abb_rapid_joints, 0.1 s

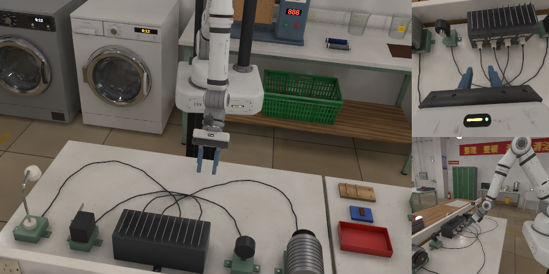R joints -1 32 131 18 -23 -8, 583 -14 166, 62 -10 -78, -17 -99 0, 36. Torso joints 594. Camera 1617 -79 998, -82 4 -56, 1 100 6
MoveAbsJ [-1.3,31.9,131.5,18.0,-22.6,-7.9], vmax, fine, tool0;
g_MoveTo 35.8;
Set_torso [594.1];

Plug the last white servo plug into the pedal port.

MoveAbsJ [-1.4,31.6,131.8,18.2,-22.5,-8.1], vmax, fine, tool0;
